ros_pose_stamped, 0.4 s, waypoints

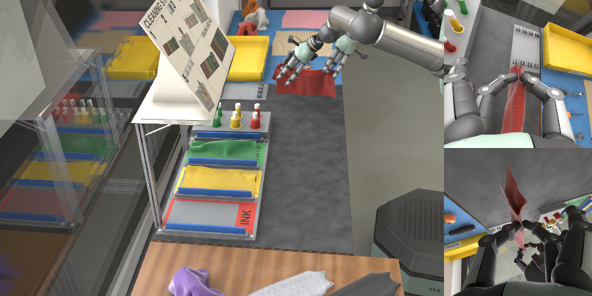R 531 -13 152, 50 31 -81, -16 95 27, 0, tips 0 -3 143, 23 85 142, 0 14 147, -23 88 141. L 703 26 168, 74 -5 -67, 17 -95 25, 1, tips 0 12 144, 23 -86 141, 0 -7 145, -23 -87 141. Base. Camera 311 1835 1097, 29 -76 -58, -95 -31 -7
right_pose: {position: {x: 0.5306, y: -0.0127, z: 0.1519}, orientation: {x: -0.041, y: 0.950, z: 0.152, w: 0.269}}
right_gripper: {position: 0.0000}
right_thumb: {thumb_x: 0.0000, thumb_y: -0.0026, thumb_z: 0.1431}
right_index: {index_x: 0.0230, index_y: 0.0846, index_z: 0.1417}
right_middle: {middle_x: 0.0000, middle_y: 0.0142, middle_z: 0.1471}
right_ring: {ring_x: -0.0230, ring_y: 0.0875, ring_z: 0.1409}
left_pose: {position: {x: 0.7031, y: 0.0264, z: 0.1684}, orientation: {x: 0.905, y: 0.132, z: 0.396, w: 0.083}}
left_gripper: {position: 0.0012}
left_thumb: {thumb_x: 0.0000, thumb_y: 0.0122, thumb_z: 0.1438}
left_index: {index_x: 0.0230, index_y: -0.0858, index_z: 0.1414}
left_middle: {middle_x: 0.0000, middle_y: -0.0067, middle_z: 0.1446}
left_ring: {ring_x: -0.0230, ring_y: -0.0867, ring_z: 0.1409}
base: {forward: 0.0000, left: 0.0000, turn_left: 0.000}

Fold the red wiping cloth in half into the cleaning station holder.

right_pose: {position: {x: 0.5306, y: -0.0120, z: 0.1518}, orientation: {x: -0.040, y: 0.950, z: 0.152, w: 0.269}}
right_thumb: {thumb_x: 0.0000, thumb_y: -0.0009, thumb_z: 0.1426}
right_index: {index_x: 0.0230, index_y: 0.0850, index_z: 0.1416}
right_middle: {middle_x: 0.0000, middle_y: 0.0065, middle_z: 0.1440}
right_ring: {ring_x: -0.0230, ring_y: 0.0923, ring_z: 0.1372}
left_pose: {position: {x: 0.7032, y: 0.0267, z: 0.1682}, orientation: {x: 0.905, y: 0.132, z: 0.396, w: 0.084}}
left_gripper: {position: 0.0000}
left_thumb: {thumb_x: 0.0000, thumb_y: 0.0104, thumb_z: 0.1429}
left_index: {index_x: 0.0230, index_y: -0.0852, index_z: 0.1414}
left_middle: {middle_x: 0.0000, middle_y: -0.0050, middle_z: 0.1440}
left_ring: {ring_x: -0.0230, ring_y: -0.0863, ring_z: 0.1402}
base: {forward: -0.0153, left: 0.0897, turn_left: -0.002}
